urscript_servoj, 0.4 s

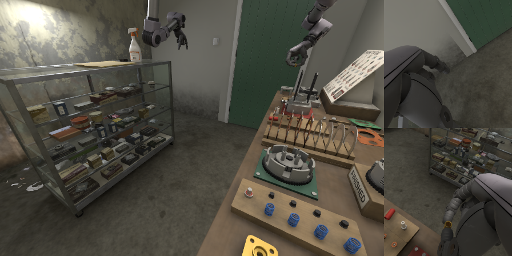R joints -21 63 96 94 -96 -88, 188 -504 1043, -40 -13 -91, -17 98 -6, 0, tips 16 33 108, 21 53 110, 5 43 68, -11 41 60, -27 39 55. L joints -5 14 126 10 -83 8, 431 315 1121, 0 0 -100, -100 0 0, 71, tips 15 12 123, 26 -104 124, 5 -44 75, -11 -40 66, -27 -38 60. Torso joints 695. Base. Camera -857 -429 1143, 79 40 -46, 45 -89 1
servoj([-0.3697, 1.1048, 1.6830, 1.6359, -1.6833, -1.5355]) # right
rq_move(255) # right
set_thumb([0.016, 0.033, 0.108]) # right
set_index([0.021, 0.053, 0.110]) # right
set_middle([0.005, 0.043, 0.068]) # right
set_ring([-0.011, 0.041, 0.060]) # right
set_little([-0.027, 0.039, 0.055]) # right
servoj([-0.0960, 0.2418, 2.2049, 0.1774, -1.4481, 0.1425]) # left
rq_move(65) # left
set_thumb([0.015, 0.012, 0.123]) # left
set_index([0.026, -0.104, 0.124]) # left
set_middle([0.005, -0.044, 0.075]) # left
set_ring([-0.011, -0.040, 0.066]) # left
set_little([-0.027, -0.038, 0.060]) # left
set_torso([0.695])
set_base([0.000, 0.000, 0.0000])

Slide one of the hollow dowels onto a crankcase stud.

servoj([-0.3766, 1.1077, 1.6855, 1.6397, -1.6776, -1.5358]) # right
set_thumb([0.017, 0.037, 0.107]) # right
set_index([0.021, 0.049, 0.108]) # right
set_ring([-0.012, 0.041, 0.060]) # right
set_little([-0.028, 0.039, 0.054]) # right
servoj([-0.0996, 0.2432, 2.2069, 0.1763, -1.4492, 0.1428]) # left
set_middle([0.005, -0.044, 0.074]) # left
set_little([-0.027, -0.038, 0.059]) # left
set_base([0.020, -0.028, 0.1130])
